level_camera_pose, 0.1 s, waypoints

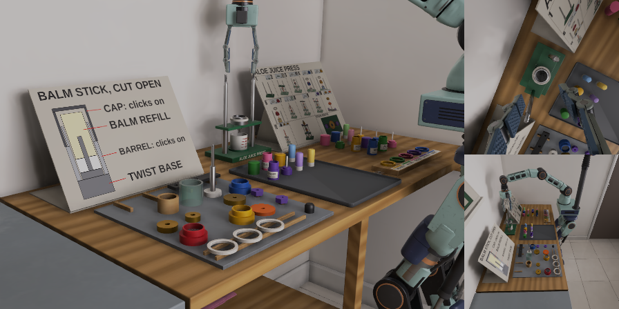R 28 156 1634, -1 100 0, 100 1 -3, 65. Base. Camera 441, 0 26 97, 100 -1 0
R507539659499600500600501497065 B500500500

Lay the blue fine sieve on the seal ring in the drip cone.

R507533650499600500600501496065
